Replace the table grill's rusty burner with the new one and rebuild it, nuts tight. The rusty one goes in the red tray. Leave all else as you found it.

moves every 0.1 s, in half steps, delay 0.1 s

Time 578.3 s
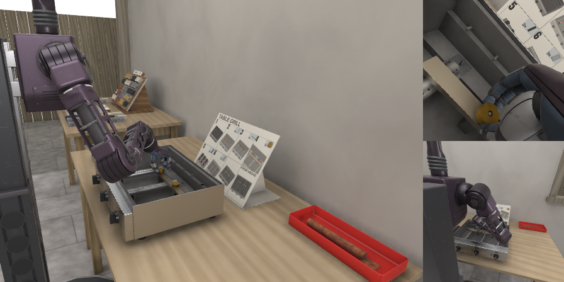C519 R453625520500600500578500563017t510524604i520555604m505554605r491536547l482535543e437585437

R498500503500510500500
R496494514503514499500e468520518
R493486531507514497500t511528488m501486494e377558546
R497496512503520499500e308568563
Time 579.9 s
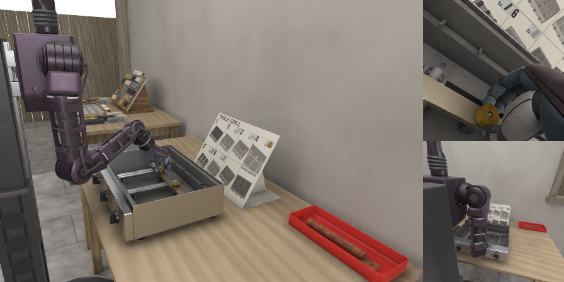C519 R453625520500600500594500535016t505525603i521554604m504553605r491536547l482535543e400597454

R497500501500502500500t500496500i500504500m499504500
Rt504491500i500510501m500509500r500499503l500500501
R499500502t507491501i500513502m501509500l500498504
Rt507495501i499507501m502505500r500498506l500499503
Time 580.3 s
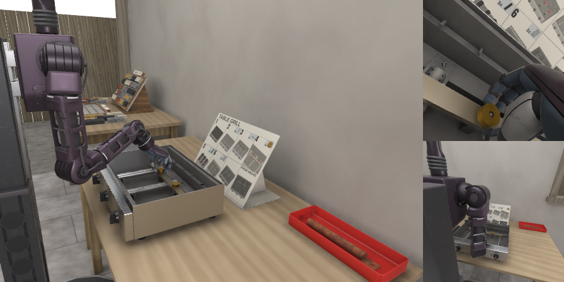C519 R453625520500600500594500535026t505520603i521558604m503559605r491536547l482535543e399597454

Ri499500501r500500503
R499490502500488500500t503501500m501499500r500500503l501499503
R499478502500472500500r500500502e516500486
R500476500500462500500e523500479
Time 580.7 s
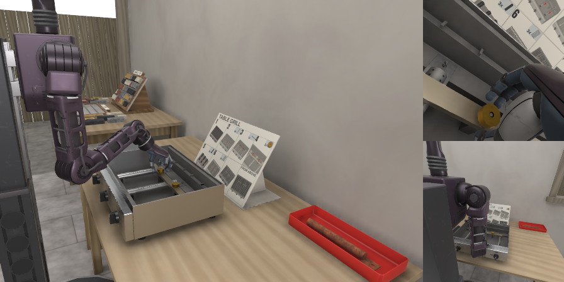C519 R453624521500600500593500537036t511515604i520564606m505564605r491535552l482534547e400597453

R502482501500460500500r500500502l500500502
R502486501500458500500r500500501
R499488502500458500500e557490460
R499488502500458500500r500499501e570486456
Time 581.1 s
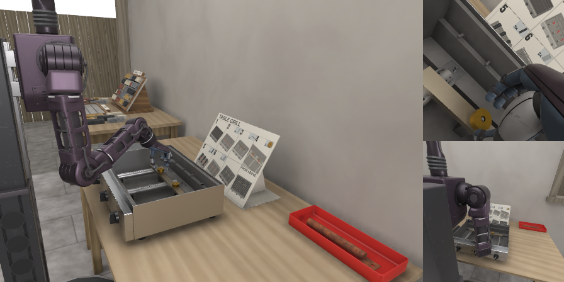C519 R453620520500600500579500561035t512515604i520563606m505563605r491534555l482533550e406596448

R500488500499460502500t500496500i500503500m500504500e566484461
R500488500499460502500t500484500i500515500m500515500
R500488500502460501500t500483500i500517500m500517500
R499488497502458501500
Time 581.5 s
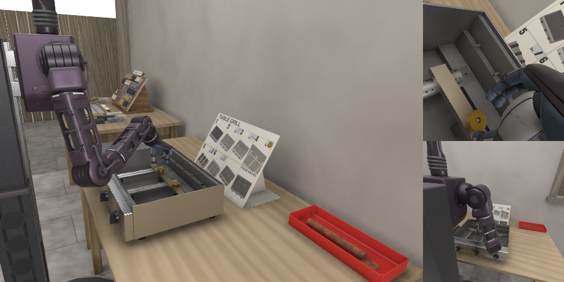C519 R453618520500600499558500581045t512511604i520568606m505568605r492534556l482533550e419593441

R499490494500458500500e566468466
R500490496500460500500e570464466
R501490494499460502500e558466475
R499490494499460502500
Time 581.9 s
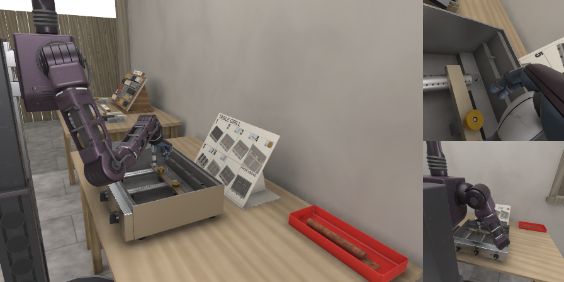C519 R453615519501600500531500595070t512498604i520581606m505581605r492533556l482533550e431588434

R499488494502460501500
R500488493502460501500
R501488494500460500500
R500490493500460500500
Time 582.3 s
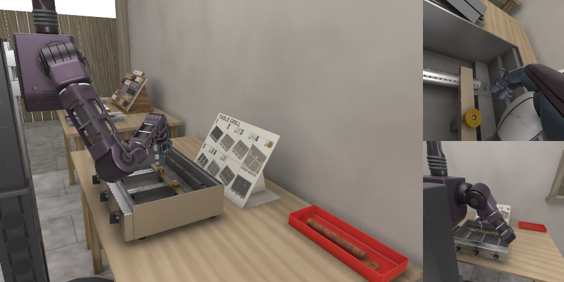C519 R453613518500600500503500600070t512498604i520581606m505581605r492533556l482533550e440582431

R499490494500460500500
R499490494500460500500e546464498
R499490494499460502500e545464500
R501488494499460502500e543462503
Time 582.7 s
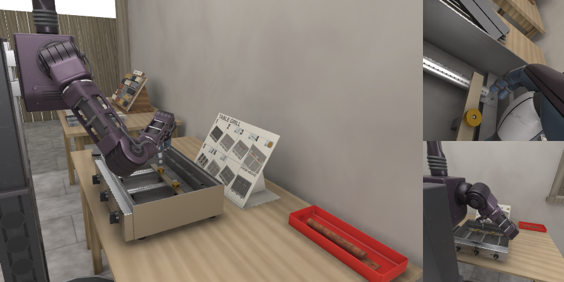C519 R453611516501600500474500597070t512498604i520581606m505581605r492533556l482533550e448576431

R500488493500460500500e538466507
R499492497500472500500e523478505
Re510492504
hold
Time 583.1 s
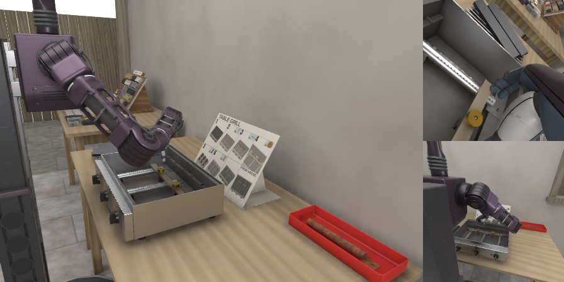C519 R454609515500600500450500587070t512498604i520581606m505581605r492533556l482533550e455570432

hold
hold
R497496501
R497486501e499484497
R499470502e498470499
